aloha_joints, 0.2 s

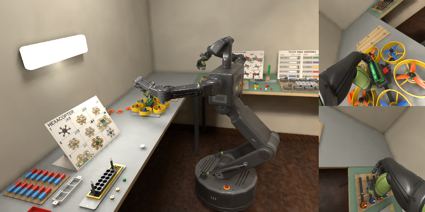R joints 91 86 -63 124 74 -92 54, 399 -393 1009, 1 0 -100, 94 -34 1, 11, tips 17 29 106, 18 65 108, 6 44 74, -10 40 66, -21 39 59. L joints 88 45 -82 66 119 -76 -55, 563 232 910, -5 -3 -100, -26 97 -2, 67, tips 15 -7 124, 23 -89 126, 6 -89 125, -10 -43 56, -22 -42 51. Torso joints 319. Base. Camera -508 1590 1590, 54 -75 -39, -83 -56 -8
[1.543, 0.782, -1.425, 1.154, 2.069, -1.326, -0.967, 0.69, 0.015, -0.007, 0.124, 0.023, -0.089, 0.126, 0.006, -0.089, 0.125, -0.010, -0.043, 0.056, -0.022, -0.042, 0.051, 1.582, 1.507, -1.100, 2.170, 1.297, -1.598, 0.949, 0.11, 0.017, 0.029, 0.106, 0.018, 0.065, 0.108, 0.006, 0.044, 0.074, -0.010, 0.040, 0.066, -0.021, 0.039, 0.059, 0.319, 0.000, 0.000, 0.000]

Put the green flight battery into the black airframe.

[1.541, 0.783, -1.427, 1.160, 2.061, -1.320, -0.967, 0.54, 0.017, -0.029, 0.122, 0.023, -0.078, 0.125, 0.006, -0.079, 0.124, -0.010, -0.043, 0.056, -0.021, -0.042, 0.051, 1.582, 1.507, -1.100, 2.170, 1.297, -1.598, 0.949, 0.11, 0.017, 0.029, 0.106, 0.017, 0.065, 0.108, 0.006, 0.044, 0.073, -0.010, 0.040, 0.066, -0.021, 0.039, 0.059, 0.319, 0.000, 0.000, 0.000]
